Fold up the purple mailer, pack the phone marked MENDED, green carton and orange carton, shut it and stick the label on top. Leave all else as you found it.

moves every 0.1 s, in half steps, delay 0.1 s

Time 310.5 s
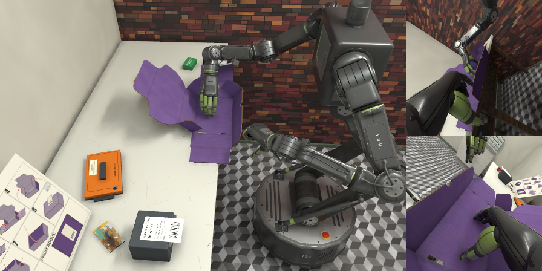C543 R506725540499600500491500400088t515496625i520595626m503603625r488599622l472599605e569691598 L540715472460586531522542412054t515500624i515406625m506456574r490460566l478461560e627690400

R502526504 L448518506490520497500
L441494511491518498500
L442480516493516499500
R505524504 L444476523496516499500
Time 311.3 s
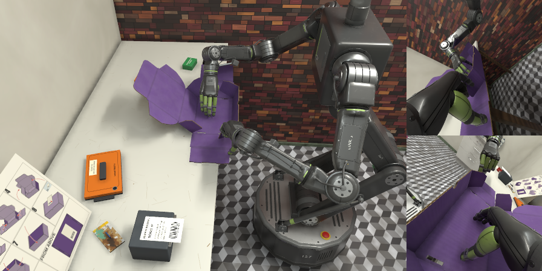C543 R506725540499600500492500400087t515497625i521595626m503602625r488599622l472599605e569691598 L519716480469590530495530405053t515500624i515409626m506456574r490460566l478461560e588694405

Rt500512501i500496500 L488496561494514500500i499497500
L502502554497514500500
L508504543497512500500i500497500
Rt500510501i500498501 L506504524
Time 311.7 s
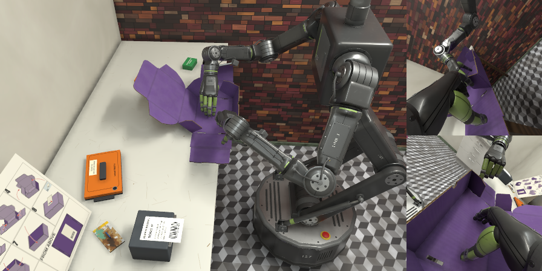C543 R506725540499600500492500400087t515497625i521595626m503602625r488599622l472599605e569691598 L517716492472591530484526405054t515500624i514407626m506456574r490460566l478461560e580696412

Rt500508501m501496501
Rt500507501i500499501
Rt500506501i500499500 Li500499499
Rt500507501
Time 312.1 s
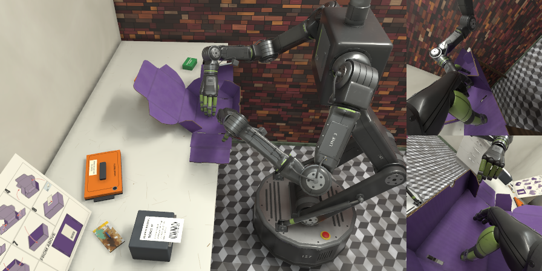C543 R506725540499600500492500400087t515497625i521595626m504602625r488599622l472599605e569691598 L518716493473592530483526405054t515500624i515406626m506456574r490460566l478461560e579697413

L501498496500498500500
L507494480503488500500
Rt500506501 L514490465506480500500
Rm500497501 L520486454508478499500i501500500
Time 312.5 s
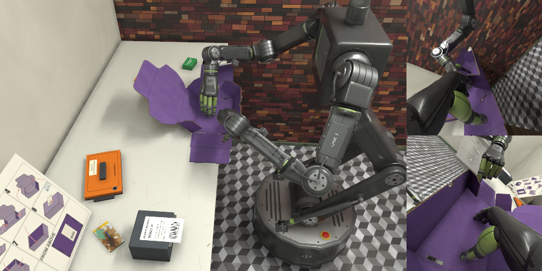C543 R506725540499600500492500400087t515497625i521595626m504602625r488599622l472599605e569691598 L519715490471591529489527404054t515500624i515406625m506456574r490460566l478461560e585696408

Rt500505501i500501500 L526482451511478499500
L532474456514480502500i501501501e575486464
L534468466517484501500i500501501
L531466479516488500500
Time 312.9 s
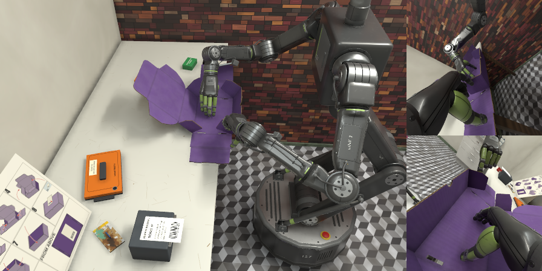C543 R506725540499600500492500400087t515496625i521595626m504602625r488599622l472599605e569691598 L524711481467589532502535406054t515500624i515406625m506456574r490460566l478461560e597693402

Rt500506501i501500500 L523470488513492500500
Rt500507501i500499500 L511484496507496501500
hold
hold
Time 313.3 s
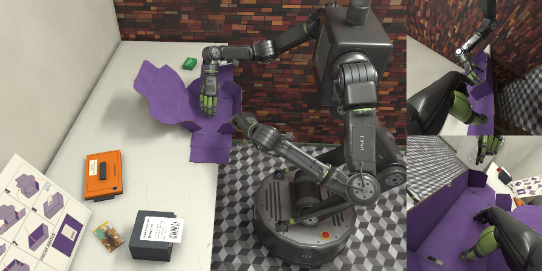C543 R506725540499600500492500400087t515497625i521595626m504602625r488599622l472599605e569691598 L529705478464585539508544411054t515500624i515407626m506456574r490460566l478461560e606691399

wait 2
Rt500506501i501500500
L496502502
L495502503
hold
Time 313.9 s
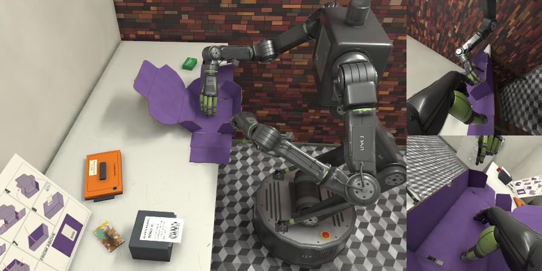C543 R506725540499600500491500400087t515497625i521595626m504602625r488599622l472599605e569691598 L529706478464585539508544411054t515500624i515407626m506456574r490460566l478461560e606692399

Rt500505500
hold
Rt500505501
Rt500504501i500501500 Le505524522
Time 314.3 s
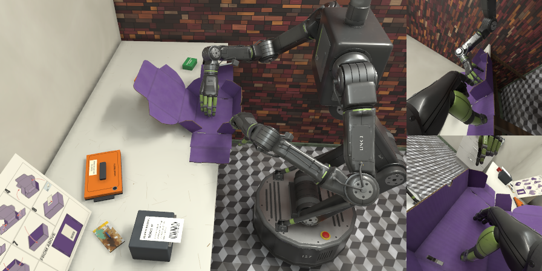C543 R506725540499600500491499400087t515496624i521595626m504602625r488599622l472599605e569691598 L529706478464585539508544411054t515500624i515407626m506456574r490460566l478461560e606692399

Rt500503501i500502500m500497500 Le510548547
Rt500502500 Le511556559
Rt500503500 Le505552562
Le503550565
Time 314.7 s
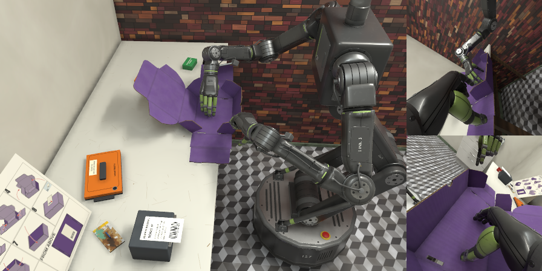C543 R506725540499600500492500400087t515496625i520595626m504601625r488599622l472599605e569691598 L529706478463585539508544411054t515500624i515407626m506456574r490460566l478461560e608703411

Le500546568
Rt500501501 Le496542570
Le492536572
Ri501503499 L500500503e494526557
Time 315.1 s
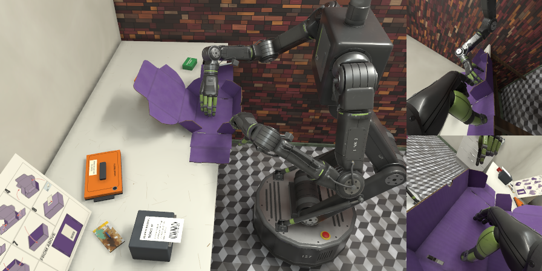C543 R506725540499600500492500400087t515496624i520595626m504601625r488599622l472599605e569691598 L528706478463585539508544411054t515500624i515407626m506456574r490460566l478461560e608710422

Rt500501500 Le495512527
Rt500504500i501501500
hold
Rt500504500
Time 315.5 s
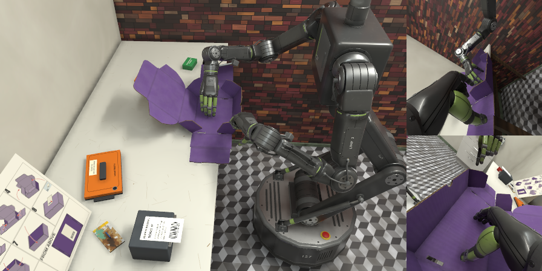C543 R506725540499600500492500400088t515496625i521597626m504600624r488599622l472599605e569691598 L529706478463585538508544411054t515500624i515407626m506456574r490460566l478461560e607714430

Rt500502501i499500500
Ri500501500 L502502494496498505500t500496499i500503499
Rt500501501 L505508481490496512500t500496498
Rt500501500 L509516471483494520500t500495497i500504498
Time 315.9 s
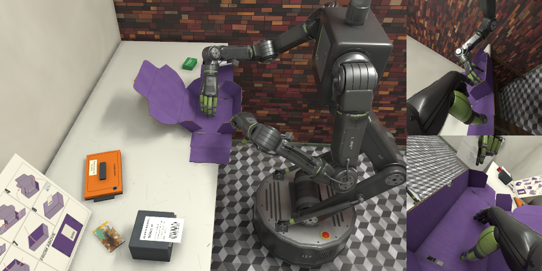C543 R506725540499600500492500400088t515496625i521597626m503600624r488599622l472599605e569691598 L529706477461584536508542410051t515498624i515409625m506456574r490460566l478461560e610713429

Rt500503500i500499500 L511518465479490525500t500495494i500505494
Rt500506500i500498500m501498501 L512520463478490526500t500493501i500508500m500500499r500500499l501500499
Rt500506501 L511520462478490526500t500501501i500501498m500501500r500500499l501500500
Rt500504501i500499500 L509522461478490526500t500499498i500500498r500499500e565494518
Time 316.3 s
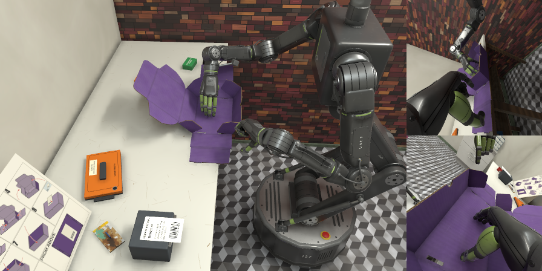C543 R506725540499600500492500400088t515496624i521597626m503600624r488599622l472599605e569691598 L531710469443580521507530405041t515491621i515415623m506456574r490460566l479461559e623712429

Rt500503501 L511522462477490528500t500492495i500506498m500500499r500500499l500500499
Rt500502500i500501500m500499501 L511522462477490528500t500500496i500499497m500499500r500500501l500501500
L511522462478490526500t500498500i500502500m500499500r500501500
Rt500501500 L507528467478490526500t500495500i500506499m500500498r500500498l500500498
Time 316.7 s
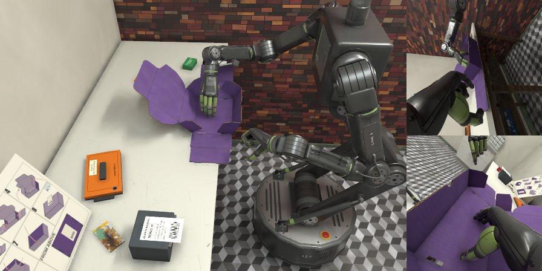C543 R506725540499600500492500400088t515496625i521597626m503600624r488599622l472599605e569691598 L533714459427568503509515402037t515488618i515417620m506456574r490460566l479461559e638709434

L500536472481492529500t499502499i500498499m500501501r500499500l500499500e561476515
L493552481484494531500t498504498r500500501l500500501e555468491
L484572494489496535500t499506499e535476490
Rt501500500 L468572504493498530500
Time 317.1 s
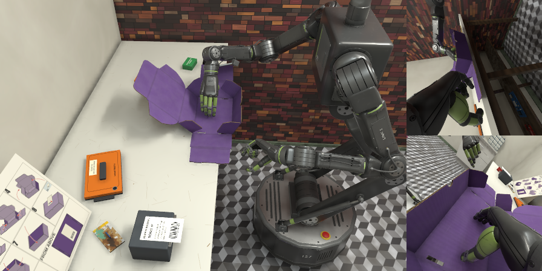C543 R506725540499600500492500400088t514496624i521597626m503600624r488599622l472599605e569691598 L532723453413549492513505401039t514490618i515416619m506457574r490460566l479461559e649704435

R502524507 L448556506496498523500t501501500
L435526508498500514500e449522483
L435498508499500504500e443516465
L451468509497496500500
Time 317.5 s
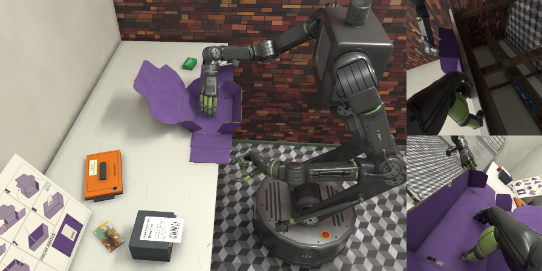C543 R506725540499600500492500400088t515496624i521597626m503600624r488599622l472599605e569691598 L522733454407536490513506401041t515492617i515415619m506457575r490460566l478461560e642708435

L478442510495492503500
L498432512497490503500
Rm501500501 L501438514504492501500i499499499m500499500
L497454513516500500500
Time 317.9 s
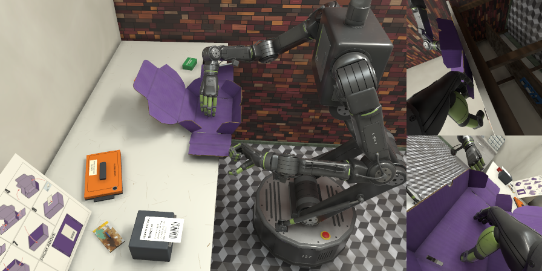C543 R506725540499600500492500400089t515495624i521597626m503600624r488599622l472599605e569691598 L517721456407534484518504402041t515492617i516415619m506457575r490460566l478461560e638710436

L492472509525510498500e484498479
L491482505531516494500i499499500e477496468
L489486507532518493500
L492486509532518493500i499499500
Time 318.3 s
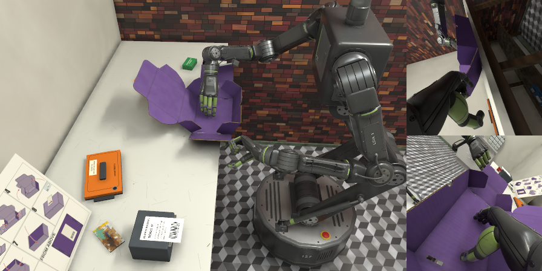C543 R506725540499600500491500400089t515495624i521598626m503600624r488599622l472599605e569691598 L516716458407537496512520403041t515492617i515415618m506456575r490460566l478461560e635710432

L491486511532516493500i499499500
L494484516529514488500
L498482527525514482500i499499500
L502482535524514478500
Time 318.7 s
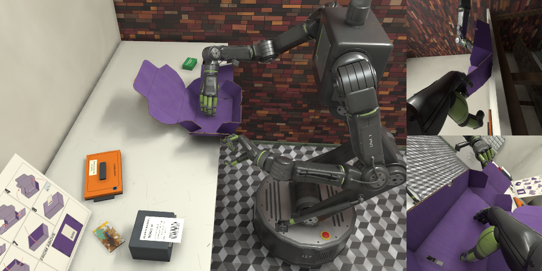C543 R506725540499600500491500400089t515495624i521598626m503600624r488599622l472599605e569691598 L515712461412543519502543410042t515492617i515415618m506456575r490460566l478461560e628710427

L502482538523514475500
L499482538522512474500
L495484540516512472500
L491488539510514469500i500499500
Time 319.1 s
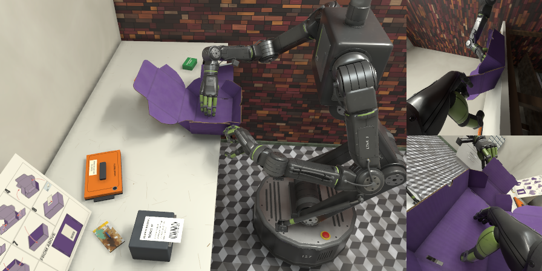C543 R506725540499600500491500400089t515495624i521598626m503600624r488599622l472599605e569691598 L516709470424555535503557418042t515492617i514415618m506456575r490460566l478461560e621709422

L488492539503514469500
L485494540500512466500i501499500
L485494540498512465500
L486498538498512465500
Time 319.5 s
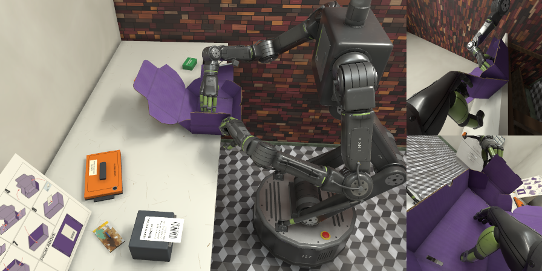C543 R506725540499600500491500400089t515495624i521598626m503600624r488599622l472599605e569691598 L514708479444570543510558419042t515492617i515414618m506456575r490460566l478461560e607706415

L486504538498510465500
L483510538498508465500
L483514538498508465500
L485520542499508470500
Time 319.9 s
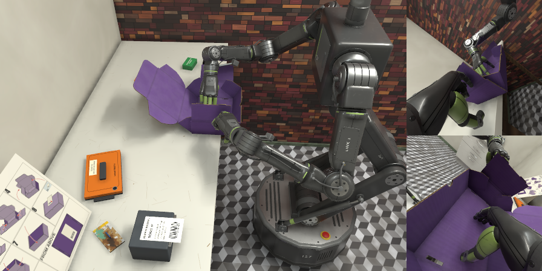C543 R506725540499600500491500400089t515495624i521598626m504600624r488599622l472599605e569691598 L512710485465582546517554417042t515492617i515414618m506456575r490460566l478461560e596704415

L487528547500504482500
L489526538499502492500
L496514520
hold
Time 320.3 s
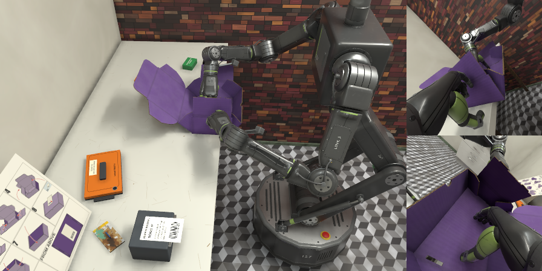C543 R506725540499600500492500400089t516495624i521598626m504600624r488599622l472599605e569691598 L510715494480586547522551417041t515492617i515416618m506456575r490460566l478461560e586705420

L500502506
Li501497501
hold
L501494496
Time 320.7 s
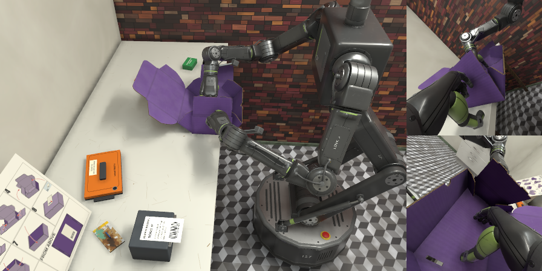C543 R506725540499600500492500400089t516495624i521598626m504600624r488599622l472599605e569691598 L510715494480586547522551417041t515492617i515416618m506456575r490460566l478461560e586705420

L504482477
L503472459i500496501
L501472443
L497476435
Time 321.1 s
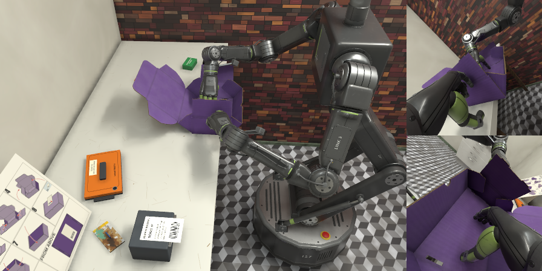C543 R506725540499600500492500400089t516495624i521598626m504600624r488599622l472599605e569691598 L510711487480586546522550417042t515492617i515413619m506456575r490460566l478461560e588702414

L494480432
L493474434494500500500i500500499
L493460431485498503500i500502499
L493450434479498503500
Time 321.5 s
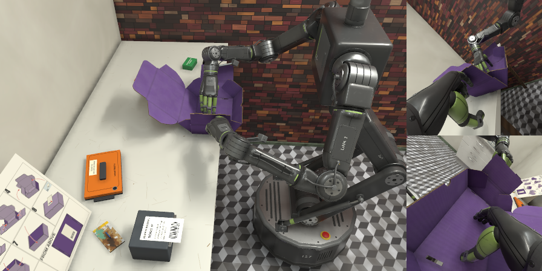C543 R506725540499600500492500400089t516495624i521598626m504600624r488599622l472599605e569691598 L509706472479587544522548415043t515492617i515412619m506456575r490460566l478461560e589695406

L494450442479498503500
L497464461483500501500i500501500
L499484483492500501500
hold
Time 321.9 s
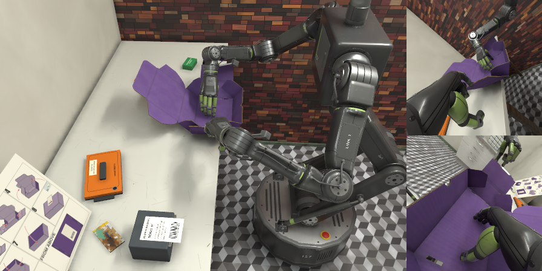C543 R506725540499600500492500400089t516495624i521598626m504600624r488599622l472599605e569691598 L508698461477592532522537410042t515492617i515414618m506456575r490460566l478461560e587689401

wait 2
Li500499501
Lt501505503i501494504m500499511r500501504
Lt501511506i503487506m499489532r499499524l501503512
L499498502t499516505i505486505m498459547r497474550l499490537
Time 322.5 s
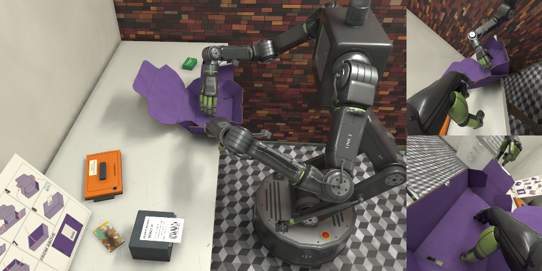C543 R506725540499600500492500400089t516495624i521598626m504600624r488599622l472599605e569691598 L508697460477592531522536410043t515493618i515412620m506456576r490461567l478461560e587688400

Lt496514503i505489503m498446540r497443551l494459547
Lt501508501m499454519r498442531l492437531
Lt502504500i501497500m500475503r500460507l494447509
Lt502502500i500498500m500486499r501483498l498471495
